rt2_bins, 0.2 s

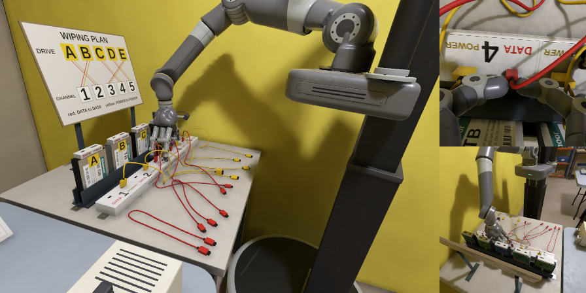R 638 142 59, -7 -4 -100, -35 93 -2, 7, tips 0 -17 158, 30 95 176, 0 13 160, -30 99 175. Base. Camera -54 755 454, 52 -76 -39, -80 -59 8

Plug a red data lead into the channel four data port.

0 129 128 129 128 128 128 255 128 128 128 128 128 128 128 128 128 128 128 128 128 128 128
